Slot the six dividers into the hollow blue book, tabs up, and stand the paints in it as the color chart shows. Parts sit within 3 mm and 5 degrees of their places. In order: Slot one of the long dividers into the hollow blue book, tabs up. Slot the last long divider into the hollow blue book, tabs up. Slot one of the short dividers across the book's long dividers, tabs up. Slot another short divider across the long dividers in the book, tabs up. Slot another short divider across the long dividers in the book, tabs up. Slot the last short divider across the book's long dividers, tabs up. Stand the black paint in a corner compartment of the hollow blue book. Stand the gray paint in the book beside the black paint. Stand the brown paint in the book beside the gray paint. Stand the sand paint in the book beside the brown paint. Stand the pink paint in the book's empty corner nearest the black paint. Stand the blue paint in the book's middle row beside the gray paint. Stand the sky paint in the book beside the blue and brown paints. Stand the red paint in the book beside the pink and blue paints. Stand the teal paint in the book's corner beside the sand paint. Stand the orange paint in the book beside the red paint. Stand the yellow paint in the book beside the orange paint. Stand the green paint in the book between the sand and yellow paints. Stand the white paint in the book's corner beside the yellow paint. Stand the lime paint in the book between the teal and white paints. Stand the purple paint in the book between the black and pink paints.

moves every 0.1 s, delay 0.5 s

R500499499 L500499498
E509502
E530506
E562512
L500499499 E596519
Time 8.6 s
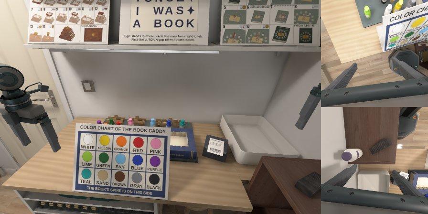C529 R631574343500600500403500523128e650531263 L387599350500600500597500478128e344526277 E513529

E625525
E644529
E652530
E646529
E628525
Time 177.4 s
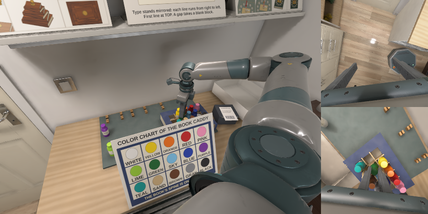C542 R529646394500600500542500591022e604557358 L335593200500600500571500571128e375520125 E455542

R500479499
R496466496
R489460492
R475469482
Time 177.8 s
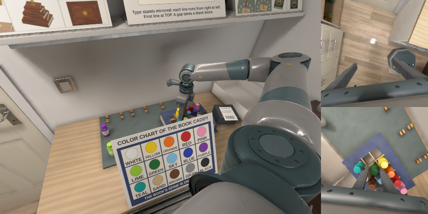C542 R529648394500600500542500591039e604558359 L335593200500600500571500571128e375520125 E455542

R460482472e476497518 Le499499502
R450496465e465499524
R446502463e459499527
R445505462e454502527
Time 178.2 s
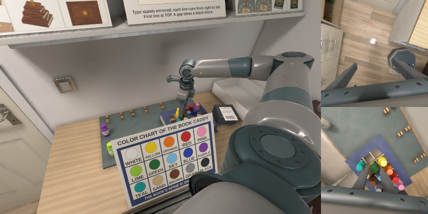C542 R529640394500600500542500591039e605557358 L335593200500600500571500571128e375520125 E455542

R446506461e450501527
R446506461
R446506461
R445506462
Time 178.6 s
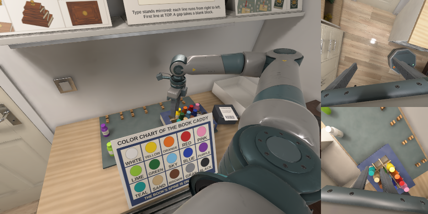C542 R515634385500600501542500591039e599556363 L334593200500600500571500571128e374520125 E455542

R445506462
R446506462e435503517
R449506464e437503513
R460508471
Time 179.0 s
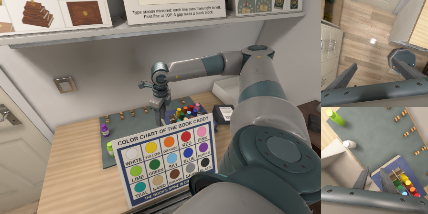C542 R497637372500600501542499591039e583556372 L335593200500600500571500571128e375520125 E455542

R472510479
R486510488
hold
hold
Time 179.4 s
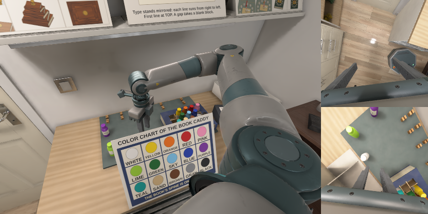C542 R478639359500600500542499591039e562558379 L335592200500600500571500571128e375520125 E455542

hold
hold
hold
hold
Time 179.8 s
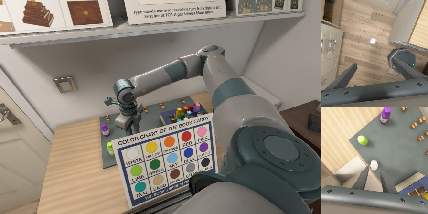C542 R468642352500600500542499591039e547560381 L335593200500600500571500571128e375520125 E455542

R502499500
R503499501
hold
hold
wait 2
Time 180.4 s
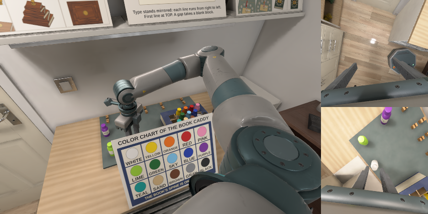C542 R468642352500600500542500591039e547560381 L335593200500600500571500571128e375520125 E455542

R501507499
R500514499
R501522499
R500524500
R501522500
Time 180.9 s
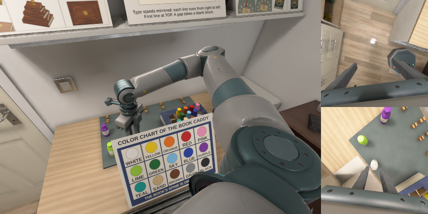C542 R468642352500600500542500591039e547560381 L335593200500600500571500571128e375520125 E455542

R501516500
hold
hold
hold
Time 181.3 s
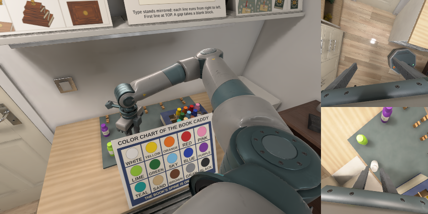C542 R468647352500600500542500591039e546562381 L335593200500600500571500571128e375520125 E455542

R501500500500500500460
hold
hold
hold
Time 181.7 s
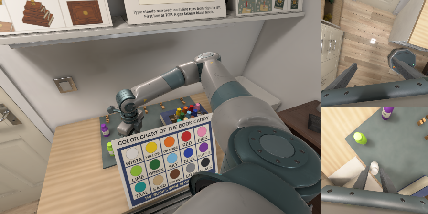C542 R468653352500600500542500591039e546566381 L335593200500600500571500571128e375520125 E455542

R501498500
R503491501
R506482504
R517476515
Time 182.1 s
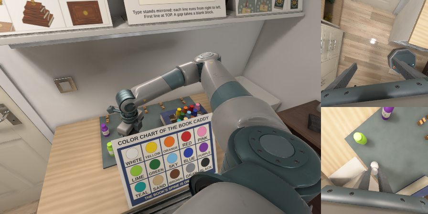C542 R468653352500600500542500591023e546566381 L335593200500600500571500571128e375520125 E455542

R530474527e539481497
R540478537
R545481542
R546484544
R546485545
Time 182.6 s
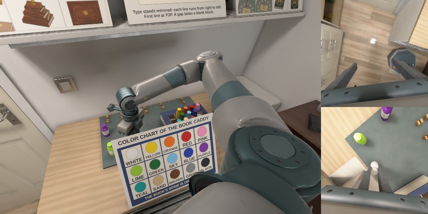C542 R469649353500600500542500591022e547565381 L335593200500600500571500571128e375520125 E455542

R546485544
R546484544e543492484
R547484544e539491484
R547484544
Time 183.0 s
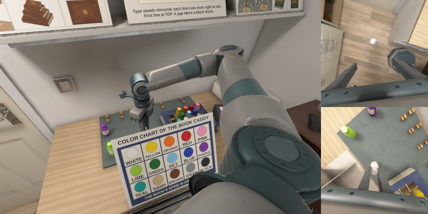C542 R482642365500600500542500591022e562559379 L335592200500600500571500571128e375520125 E455542

R546485543
R543487541
R535493533
R525500523
